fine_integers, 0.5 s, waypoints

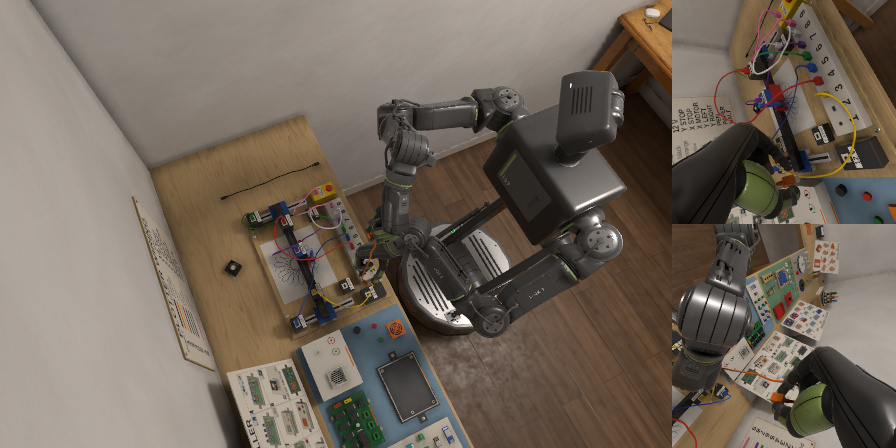R 555 -15 432, 59 -11 -80, 1 99 -13, 0, tips 14 37 123, 16 59 124, 7 45 63, -10 42 56, -22 42 51. L 556 16 179, 40 50 -77, -47 83 30, 14, tips 15 -26 125, 15 -67 125, 6 -44 74, -10 -40 66, -21 -39 60. Base. Camera 823 289 1424, -19 -33 -92, -91 42 3
55537,-1533,43214,-446,25035,-1730,31,1440,3681,12283,1580,5930,12418,655,4495,6261,-999,4235,5587,-2199,4216,5073,55561,1560,17886,-5309,24915,5850,1377,1465,-2645,12455,1518,-6695,12545,612,-4350,7439,-995,-4013,6610,-2135,-3911,5983,0,0,0

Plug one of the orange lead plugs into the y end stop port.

55531,-1535,43209,-447,25037,-1731,0,1602,4556,11995,1682,5069,12113,648,4496,6341,-1049,4185,5647,-2148,4174,5098,56810,2219,17726,-5065,24985,6663,1381,1475,-2648,12456,1462,-6702,12551,602,-4340,7437,-997,-4014,6617,-2116,-3874,6027,13,1,-1
